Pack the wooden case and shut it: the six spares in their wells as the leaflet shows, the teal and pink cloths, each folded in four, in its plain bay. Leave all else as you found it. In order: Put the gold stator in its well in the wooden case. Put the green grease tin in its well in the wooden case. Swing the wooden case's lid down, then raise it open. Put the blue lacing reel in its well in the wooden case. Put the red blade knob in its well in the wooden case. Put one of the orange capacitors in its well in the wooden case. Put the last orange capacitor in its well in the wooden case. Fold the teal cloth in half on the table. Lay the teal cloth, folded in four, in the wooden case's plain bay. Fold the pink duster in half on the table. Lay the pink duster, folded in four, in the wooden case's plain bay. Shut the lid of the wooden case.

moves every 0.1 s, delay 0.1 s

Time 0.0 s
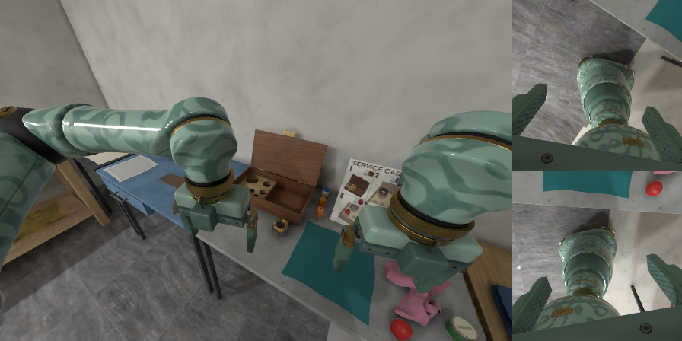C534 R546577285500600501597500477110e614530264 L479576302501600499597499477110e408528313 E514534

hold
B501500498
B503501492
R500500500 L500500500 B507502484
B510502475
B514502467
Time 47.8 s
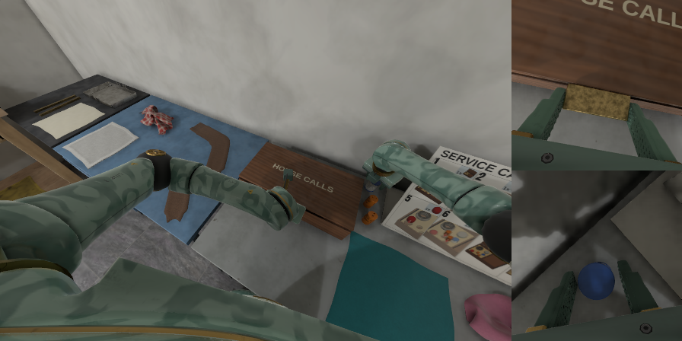C551 R613644350534592519551499414048e601569272 L522632320527584547587500451070e438579311 E514552

R500499500500500500460
R500499500500500500490
R500499500500500500490
R500499499500500500490
hold
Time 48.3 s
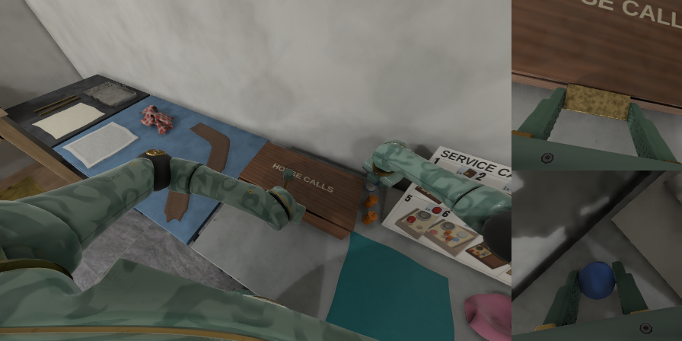C551 R613643350534592520551500414036e601569272 L522632320527584547587500451070e438579311 E514552

R500497500
R499489500
R499477500e511487498
R500462500e515480496
R499451499e516477495
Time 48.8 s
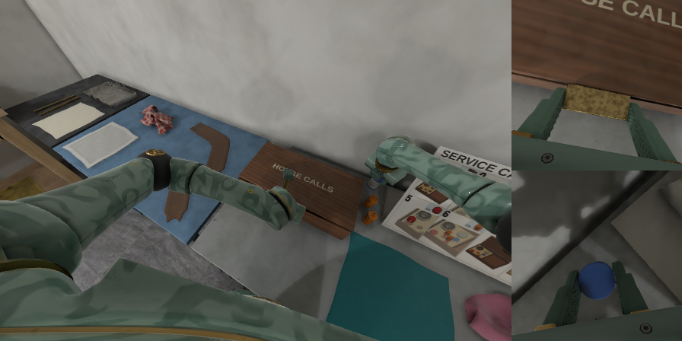C551 R613637350534592520551500414036e604566271 L522631319527584547587500451070e438579311 E514552

R494447496e516476494
R487453492e514479494
R474469483e512486492
R461486474
R454496470
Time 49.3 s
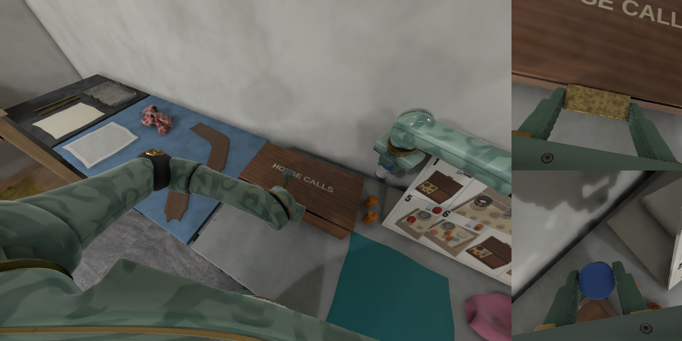C551 R605615345534592520551500414036e612555268 L522631319527584547587500451070e437579311 E514552

R454498469
R456499465499498501500
R461500461499495501500
R475502456499490500500
R489504452499485500500
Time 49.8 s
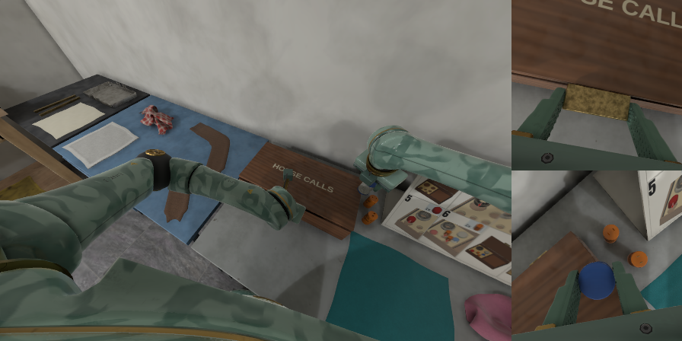C551 R584614326533592522556500417036e615555264 L522631320527584547587499451070e437579311 E514552

R503506453499482501500
R513506457499482501500
R519506461499481501500
R521506463499482500500
R518505469500485500500
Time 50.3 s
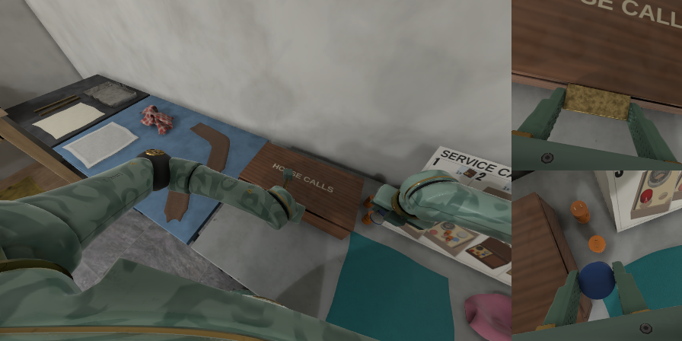C551 R589617304524592531580500439036e627555242 L522631320527584547587499451070e437579311 E514552

R513503477500489500500
R507501488500494500500
hold
hold
hold
hold
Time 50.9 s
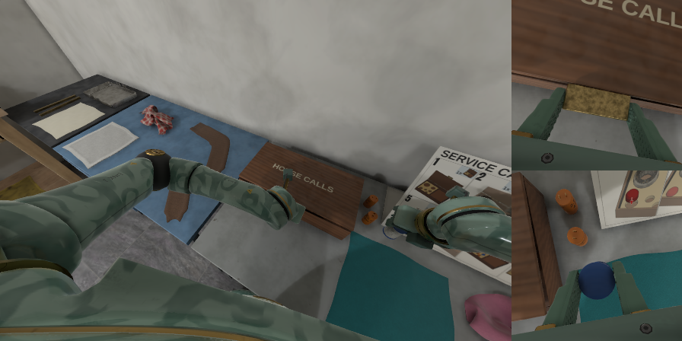C551 R593618296520592534587500451036e632552227 L522631319527584547587499451070e437579311 E514552

L500488501501501500500
L501475503502500499500
L503462506504500499500
L504457508505500499500e506481510
L504464508505501499500
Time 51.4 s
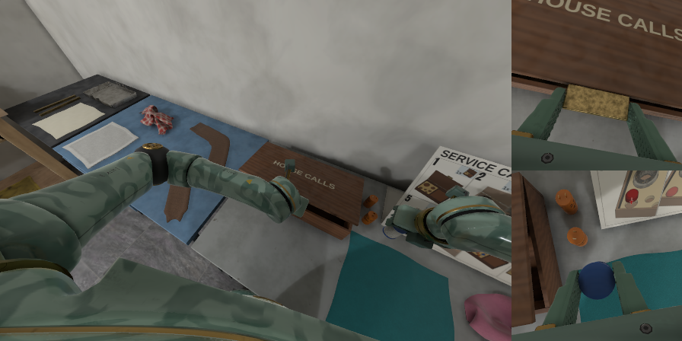C551 R593618296520592534587500451036e632552227 L522620321528583549587499452070e438576313 E514552

L504475507504501498500
L504477507503501498500
L505474509503500498500
L506476510
L506479510502501499500
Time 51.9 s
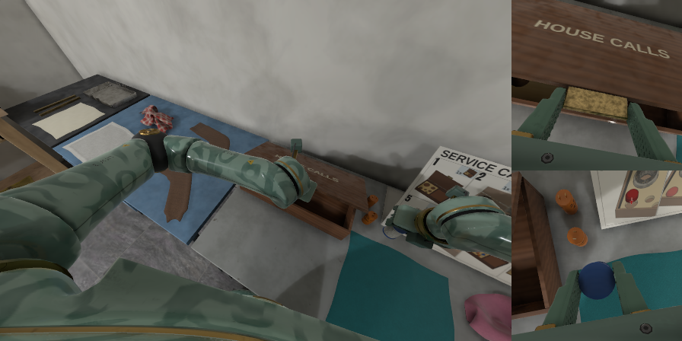C551 R593618296520592534587500451036e632552227 L525606325530579553587500451070e440568317 E514552

L506480510503500499500
L507479512503500498500
L508480513502500498500
L508481514503500498500
L508483514
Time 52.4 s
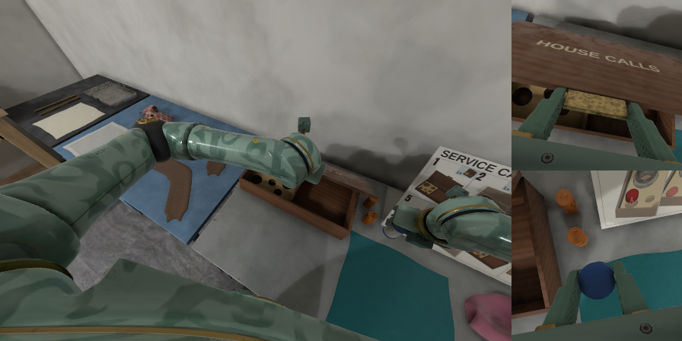C551 R594618296520592534587500451036e632552227 L528595331532577556587500451070e442563319 E514552

L508483515502500499500
L509483516502500499500
L510484517503500498500
L510485517503500498500
L509488516503500499500
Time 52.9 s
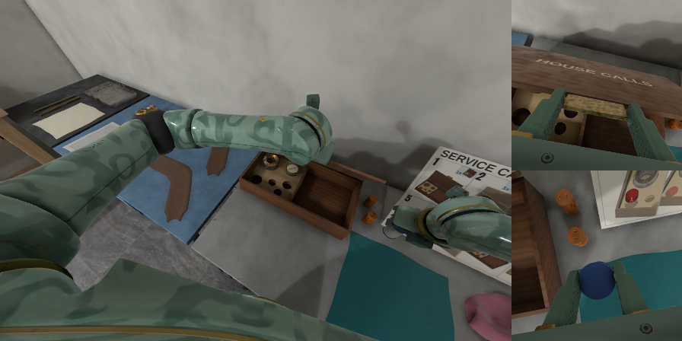C551 R594618296520592534587500451036e632552227 L533585340534573559587500451070e445557321 E514552

L510487518503500499500
L512487520503500499500
L511489519503500499500
L510491516
L511491519502500499500
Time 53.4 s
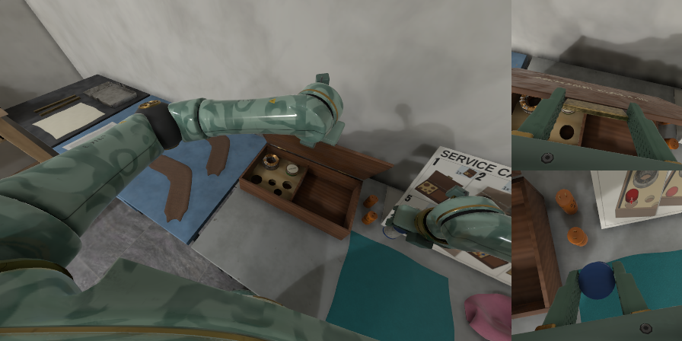C551 R593618296520592534587500451036e632552227 L538579348535570562587500451070e448555321 E514552

L513490522503500499500e511492500
L512492520503499499500e510493500
L510495517503499499500e510496499
L511495520503499498500e511497498
L514495524503499498500e514495498
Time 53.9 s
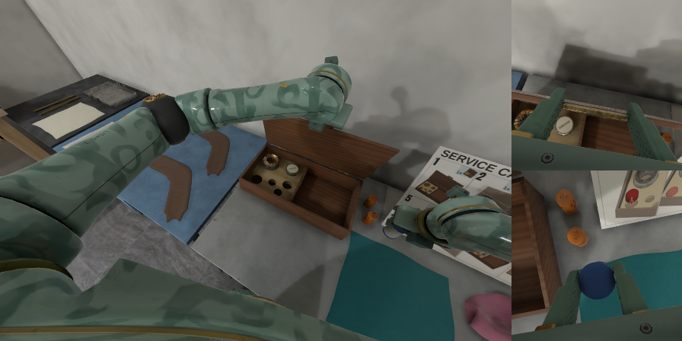C551 R594618296520592534587500451036e632552227 L544574359537567564587500450070e452551321 E514552

L512497522503499499500e514497498
L510499516e512499497
L511500520502499499500e514498497
L514500525503499499500
L513501522503499499500
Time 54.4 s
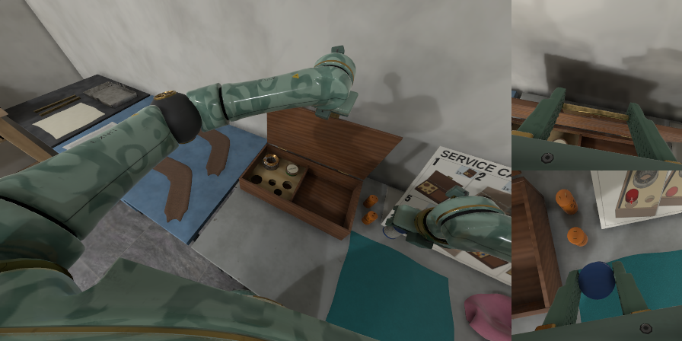C551 R593618296520592534587500451036e632552227 L551572372539563567587500450070e460549319 E514552

L510503517502499499500
L511504518502499499500
L514505523503499499500
L513506523
L511506519502500500500
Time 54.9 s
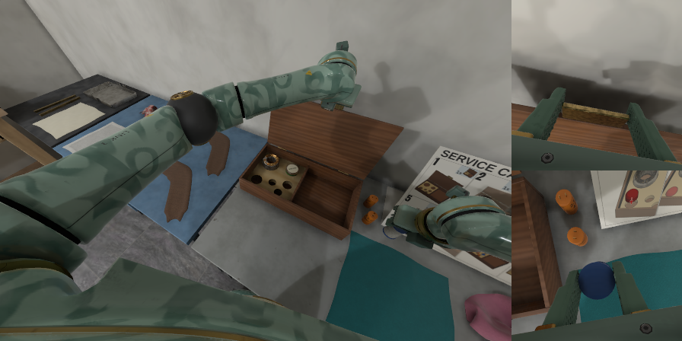C551 R593618296520592534587500451036e632552227 L556572382540559570587500450070e467548317 E514552

L508506514502500500500
L506506510502498500518
L504505506
hold
hold
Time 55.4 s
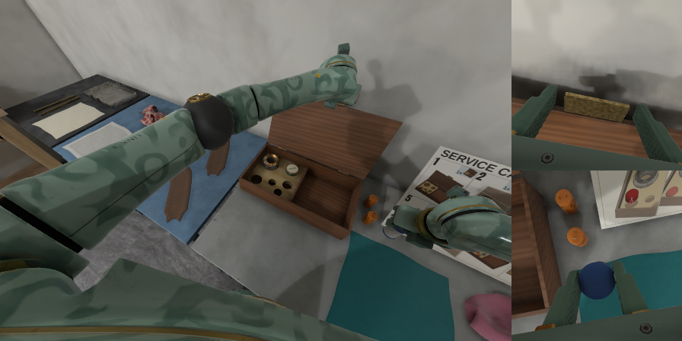C551 R593618296520592534587500451036e632552227 L560574388540558571587500451088e474547313 E514552

L498498498
L495493492
L490488485
L479485475499500501500e468499515
L469486469497500502500e459499516
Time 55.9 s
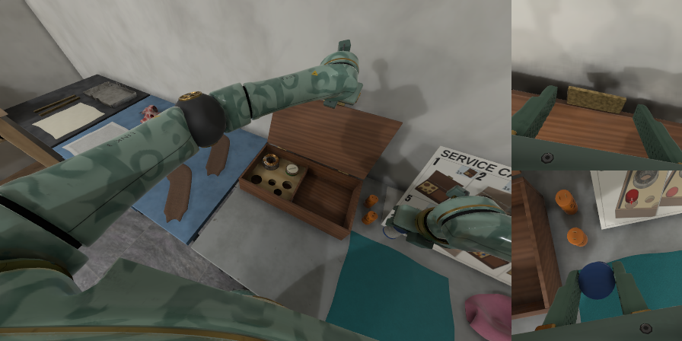C551 R593618296520592534587500451036e632551227 L557571383539558572587501451088e470547315 E514552

L459497471495501503500e455503514
L453508475492501505500e454506511
L450516478491501506500e454507508
R498500501500499500500 L449519479491502507500e455506505
R492499506500497500500 L449518479491502507500
